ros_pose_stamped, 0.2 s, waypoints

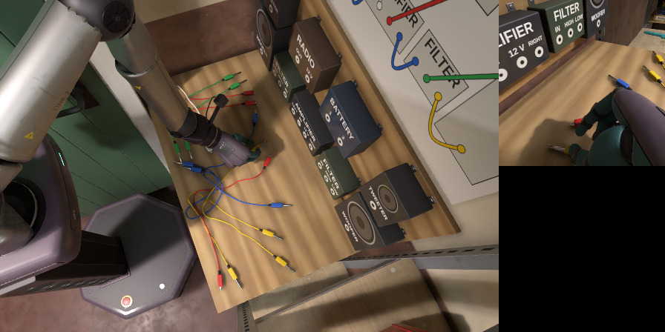R 572 54 49, 62 16 -77, 25 -97 0, 2, tips 16 35 123, 16 62 124, 6 43 73, -10 40 64, -21 39 58. Base. Camera 404 -233 892, 15 27 -95, 92 -38 4
pose: {position: {x: 0.5719, y: 0.0540, z: 0.0489}, orientation: {x: -0.932, y: -0.119, z: -0.339, w: 0.043}}
gripper: {position: 0.0024}
thumb: {thumb_x: 0.0155, thumb_y: 0.0348, thumb_z: 0.1227}
index: {index_x: 0.0162, index_y: 0.0615, index_z: 0.1242}
middle: {middle_x: 0.0062, middle_y: 0.0429, middle_z: 0.0725}
ring: {ring_x: -0.0099, ring_y: 0.0402, ring_z: 0.0642}
little: {little_x: -0.0212, little_y: 0.0393, little_z: 0.0576}
base: {forward: 0.0000, left: 0.0000, turn_left: 0.000}

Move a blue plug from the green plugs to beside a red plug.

pose: {position: {x: 0.5681, y: 0.0532, z: 0.0635}, orientation: {x: -0.932, y: -0.120, z: -0.339, w: 0.043}}
gripper: {position: 0.0120}
thumb: {thumb_x: 0.0152, thumb_y: 0.0274, thumb_z: 0.1244}
index: {index_x: 0.0154, index_y: 0.0662, index_z: 0.1254}
middle: {middle_x: 0.0062, middle_y: 0.0431, middle_z: 0.0740}
ring: {ring_x: -0.0098, ring_y: 0.0404, ring_z: 0.0657}
little: {little_x: -0.0213, little_y: 0.0395, little_z: 0.0589}
base: {forward: -0.0002, left: 0.0004, turn_left: 0.001}
